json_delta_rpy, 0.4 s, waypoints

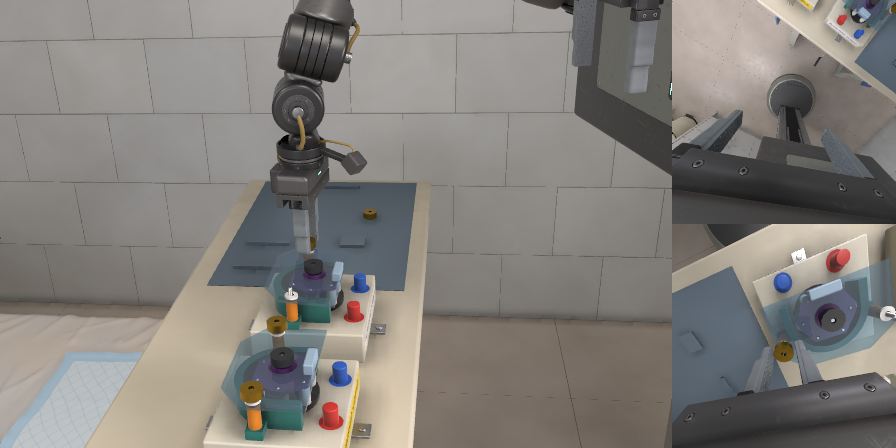R 561 -128 109, 0 0 -100, 42 91 0, 31. L 255 142 403, 0 0 -100, 0 -100 0, 110. Base. Camera 684 932 623, -14 -90 -42, -98 18 -4

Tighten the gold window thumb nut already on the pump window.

{"right": {"position": {"x": 0.1, "y": 0.0, "z": -1.1}, "rotation": {"roll": 0.0, "pitch": 0.0, "yaw": -0.1}, "grip": 0.02}, "left": {"position": {"x": 0.2, "y": -0.3, "z": 0.0}}}
